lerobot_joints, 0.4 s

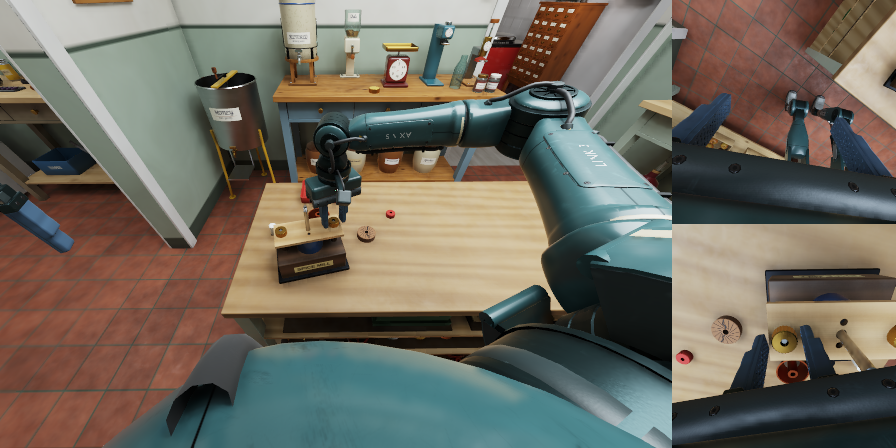R joints 97 42 -102 102 -87 81 -124, 462 -176 147, 0 0 -100, -6 100 0, 36. L joints 121 60 -104 106 -72 98 -135, 421 292 300, 0 0 -100, 0 -100 0, 110. Torso joints 399. Base. Head -23 46. Camera 104 -31 529, 64 -27 -72, -39 -92 0
{"right_j1.pos": 96.7, "right_j2.pos": 41.8, "right_j3.pos": -102.2, "right_j4.pos": 101.7, "right_j5.pos": -86.5, "right_j6.pos": 81.3, "right_j7.pos": -124.1, "right_grip.pos": 33, "left_j1.pos": 121.2, "left_j2.pos": 60.2, "left_j3.pos": -104.5, "left_j4.pos": 106.0, "left_j5.pos": -71.8, "left_j6.pos": 98.2, "left_j7.pos": -134.8, "left_grip.pos": 100, "t1.pos": 399.5, "forward.pos": 0.0, "left.pos": 0.0, "turn_left.pos": 0.0, "pan.pos": -22.8, "tilt.pos": 45.8}

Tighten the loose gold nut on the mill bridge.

{"right_j1.pos": 97.1, "right_j2.pos": 41.9, "right_j3.pos": -102.5, "right_j4.pos": 101.9, "right_j5.pos": -86.5, "right_j6.pos": 81.1, "right_j7.pos": -153.2, "right_grip.pos": 0, "left_j1.pos": 121.3, "left_j2.pos": 60.2, "left_j3.pos": -104.5, "left_j4.pos": 106.0, "left_j5.pos": -71.8, "left_j6.pos": 98.3, "left_j7.pos": -134.8, "left_grip.pos": 100, "t1.pos": 398.8, "forward.pos": 0.0, "left.pos": 0.0, "turn_left.pos": 0.0, "pan.pos": -22.7, "tilt.pos": 45.7}
